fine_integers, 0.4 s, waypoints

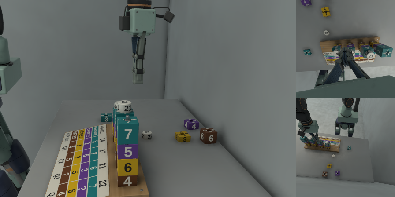R 476 -264 1046, 0 0 -100, 9 -100 0, 0. Base. Camera 308 -993 1197, 25 93 -27, 97 -25 4
47594,-26395,104591,31336,1465,68,0,0,0,0

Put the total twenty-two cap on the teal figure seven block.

52030,-18271,100328,31416,-279,38,3800,-3,-14,-1
